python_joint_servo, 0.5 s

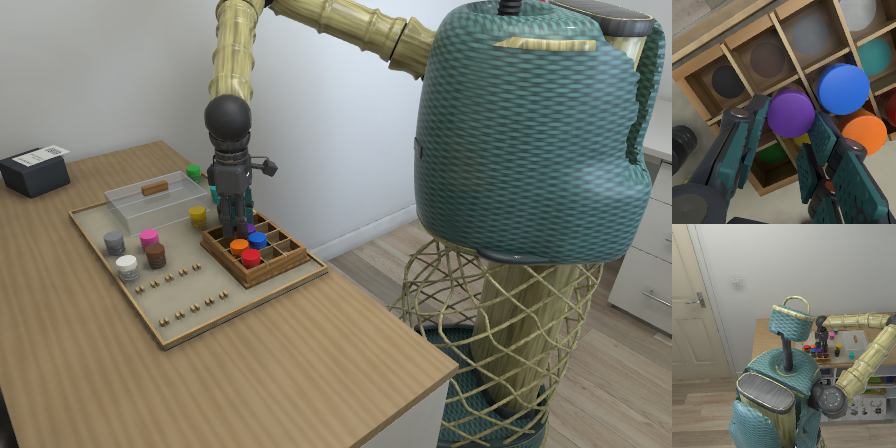R joints 112 19 66 114 103 67 -80, 595 89 68, 1 0 -100, 20 98 0, 35. Torso joints 558. Base. Camera 494 992 623, -10 -84 -53, -99 11 2
arm.servo_j([1.952, 0.323, 1.151, 1.986, 1.797, 1.169, -1.397])
arm.gripper.move(0.035)
torso.move(0.558)
base.move(0.000, 0.000, 0.000)

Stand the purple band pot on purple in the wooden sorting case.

arm.servo_j([1.951, 0.322, 1.150, 1.987, 1.794, 1.167, -1.395])
arm.gripper.move(0.047)
